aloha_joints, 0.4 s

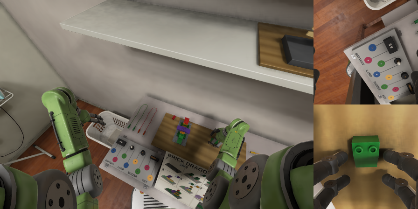R joints 42 -4 29 59 159 104 -43, 403 -416 32, 10 17 -98, -85 53 0, 44, tips 18 -30 146, 18 30 146, -18 30 147, -18 -30 146. L joints 23 -33 86 62 115 154 -146, 410 337 283, 0 0 -100, 54 -84 0, 126, tips 18 74 147, 18 -74 147, -18 -74 147, -18 74 147. Torso joints 823. Base. Camera 105 -4 900, 58 -3 -81, -5 -100 0
[0.404, -0.571, 1.505, 1.078, 1.999, 2.696, -2.553, 1.00, 0.018, 0.074, 0.147, 0.018, -0.074, 0.147, -0.018, -0.074, 0.147, -0.018, 0.074, 0.147, 0.725, -0.062, 0.504, 1.027, 2.769, 1.820, -0.755, 0.35, 0.018, -0.030, 0.146, 0.018, 0.030, 0.146, -0.018, 0.030, 0.147, -0.018, -0.030, 0.146, 0.823, 0.000, 0.000, 0.000]

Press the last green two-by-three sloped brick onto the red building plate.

[0.404, -0.571, 1.505, 1.078, 1.999, 2.696, -2.553, 1.00, 0.018, 0.074, 0.147, 0.018, -0.074, 0.147, -0.018, -0.074, 0.147, -0.018, 0.074, 0.147, 0.725, -0.062, 0.504, 1.028, 2.769, 1.820, -0.756, 0.10, 0.018, -0.015, 0.146, 0.018, 0.016, 0.146, -0.018, 0.015, 0.146, -0.018, -0.014, 0.146, 0.823, 0.000, 0.000, 0.000]
